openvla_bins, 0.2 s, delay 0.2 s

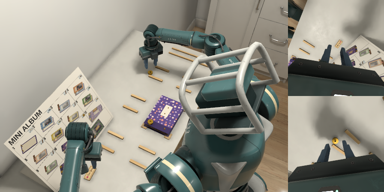R 35 -163 1541, 1 63 78, 91 -33 26, 41. L -195 242 1051, 1 64 77, -100 -3 3, 30. Base. Camera 1149, 0 -63 -77

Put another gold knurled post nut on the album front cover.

128 136 135 128 128 128 94 128 128 128 128 128 128 69 128 128 128
